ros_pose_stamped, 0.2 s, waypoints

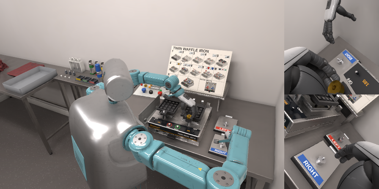R 489 -342 113, 0 0 -100, 77 64 0, 96, tips 15 -24 117, 21 117 118, 4 117 118. L 488 -74 154, -4 -14 -99, -42 90 -11, 20, tips 15 -28 124, 24 -63 125, 6 -64 125. Base. Camera -189 -718 909, 43 73 -54, 83 -55 -9
right_pose: {position: {x: 0.4890, y: -0.3417, z: 0.1132}, orientation: {x: 0.424, y: 0.906, z: -0.001, w: 0.003}}
right_gripper: {position: 0.0960}
right_thumb: {thumb_x: 0.0153, thumb_y: -0.0239, thumb_z: 0.1170}
right_index: {index_x: 0.0212, index_y: 0.1168, index_z: 0.1176}
right_middle: {middle_x: 0.0039, middle_y: 0.1174, middle_z: 0.1184}
left_pose: {position: {x: 0.4881, y: -0.0745, z: 0.1542}, orientation: {x: 0.213, y: -0.974, z: 0.065, w: 0.037}}
left_gripper: {position: 0.0200}
left_thumb: {thumb_x: 0.0151, thumb_y: -0.0284, thumb_z: 0.1242}
left_index: {index_x: 0.0235, index_y: -0.0630, index_z: 0.1249}
left_middle: {middle_x: 0.0058, middle_y: -0.0640, middle_z: 0.1253}
base: {forward: 0.0000, left: 0.0000, turn_left: 0.000}

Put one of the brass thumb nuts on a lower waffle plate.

right_pose: {position: {x: 0.4893, y: -0.3418, z: 0.1130}, orientation: {x: 0.424, y: 0.906, z: -0.001, w: 0.003}}
right_thumb: {thumb_x: 0.0145, thumb_y: -0.0234, thumb_z: 0.1172}
right_index: {index_x: 0.0211, index_y: 0.1168, index_z: 0.1177}
right_middle: {middle_x: 0.0039, middle_y: 0.1179, middle_z: 0.1186}
left_pose: {position: {x: 0.4887, y: -0.0756, z: 0.1543}, orientation: {x: 0.212, y: -0.974, z: 0.070, w: 0.040}}
left_gripper: {position: 0.0053}
left_thumb: {thumb_x: 0.0141, thumb_y: -0.0426, thumb_z: 0.1204}
left_index: {index_x: 0.0227, index_y: -0.0575, index_z: 0.1232}
left_middle: {middle_x: 0.0056, middle_y: -0.0559, middle_z: 0.1223}
base: {forward: 0.0001, left: 0.0000, turn_left: 0.000}
